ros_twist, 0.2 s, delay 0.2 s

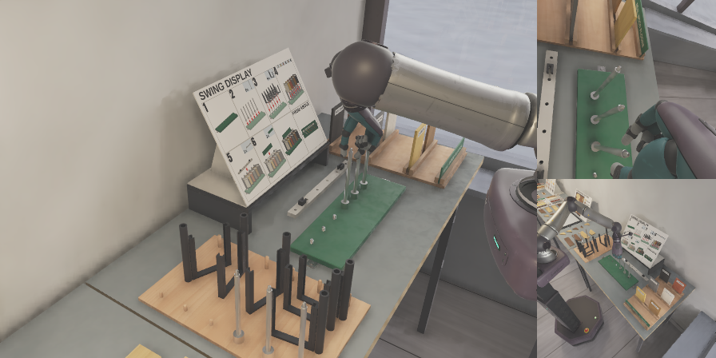R 410 -338 174, 26 17 -95, -80 -51 -31, 14, tips 15 26 124, 15 67 125, 7 44 74, -10 40 66, -21 39 59. Base. Camera 393 773 773, 17 -83 -53, -98 -21 1

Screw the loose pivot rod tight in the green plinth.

twist: {linear: {x: 0.001, y: -0.002, z: 0.001}, angular: {x: 0.01, y: 0.00, z: 2.04}}
gripper: {position: 0.014}
thumb: {thumb_x: 0.000, thumb_y: 0.000, thumb_z: 0.000}
index: {index_x: 0.000, index_y: 0.000, index_z: 0.000}
middle: {middle_x: 0.000, middle_y: 0.000, middle_z: 0.000}
ring: {ring_x: 0.000, ring_y: 0.000, ring_z: 0.000}
little: {little_x: 0.000, little_y: 0.000, little_z: 0.000}
cmd_vel: {linear: {x: 0.000, y: 0.000}, angular: {z: 0.00}}
